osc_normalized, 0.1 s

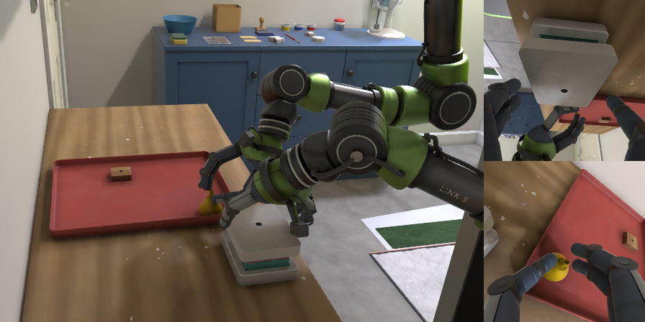R 463 -171 53, 75 0 -66, 42 -77 48, 18, tips 0 -18 145, 12 17 146, -12 17 147. L 414 -7 89, 2 -54 -84, 100 3 0, 108, tips 0 63 145, 12 -62 147, -12 -62 147. Base. Camera 649 675 532, -24 -87 -43, -97 24 6

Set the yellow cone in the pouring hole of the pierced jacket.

[0.000, 0.000, 0.000, 0.000, 0.000, 0.000, 0.73, 0.000, 0.010, 0.000, 0.000, -0.011, 0.003, 0.000, -0.014, 0.001, 0.000, 0.000, 0.000, 0.000, 0.000, 0.000, -0.71, 0.000, 0.000, 0.000, 0.000, 0.000, 0.000, 0.000, 0.000, 0.000, 0.000, 0.000, 0.000]
